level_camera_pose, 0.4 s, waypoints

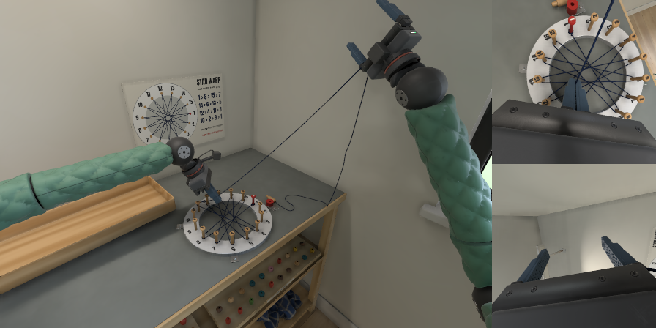R 293 -25 663, -35 -57 74, -24 82 52, 100. L -98 481 652, 49 87 3, 6 0 -100, 0. Base. Head -6 28. Camera 548, 0 47 88, 100 0 0
R573494416465443574476582552100 L476620413549587503506500400000 B500500500 E500500

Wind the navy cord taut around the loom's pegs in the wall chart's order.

R574494416 L476620413550587503506500400000
